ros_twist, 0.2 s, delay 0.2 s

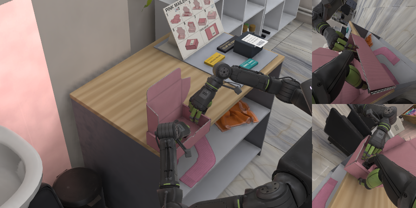R 544 -51 43, 14 11 -98, -8 99 10, 28, tips 15 25 124, 24 69 125, 6 68 125, -10 40 64, -21 39 58. L 537 92 16, 39 -6 -92, 3 100 -5, 80, tips 7 -2 124, 20 -97 125, 6 -96 125, -9 -41 65, -21 -39 59. Base. Camera -188 911 1175, 54 -53 -66, -71 -71 -1

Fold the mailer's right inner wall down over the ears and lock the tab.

right_twist: {linear: {x: -0.005, y: 0.001, z: -0.046}, angular: {x: 0.00, y: 0.00, z: 0.00}}
right_gripper: {position: 0.026}
right_thumb: {thumb_x: 0.000, thumb_y: 0.000, thumb_z: 0.000}
right_index: {index_x: 0.000, index_y: 0.000, index_z: 0.000}
right_middle: {middle_x: 0.000, middle_y: 0.000, middle_z: 0.000}
right_ring: {ring_x: 0.000, ring_y: 0.000, ring_z: 0.000}
right_little: {little_x: 0.000, little_y: 0.000, little_z: 0.000}
left_twist: {linear: {x: -0.001, y: 0.000, z: 0.004}, angular: {x: 0.00, y: 0.00, z: 0.00}}
left_gripper: {position: 0.081}
left_thumb: {thumb_x: 0.000, thumb_y: 0.000, thumb_z: 0.000}
left_index: {index_x: 0.000, index_y: 0.000, index_z: 0.000}
left_middle: {middle_x: 0.000, middle_y: 0.000, middle_z: 0.000}
left_ring: {ring_x: 0.000, ring_y: 0.000, ring_z: 0.000}
left_little: {little_x: 0.000, little_y: 0.000, little_z: 0.000}
cmd_vel: {linear: {x: 0.000, y: 0.000}, angular: {z: 0.00}}
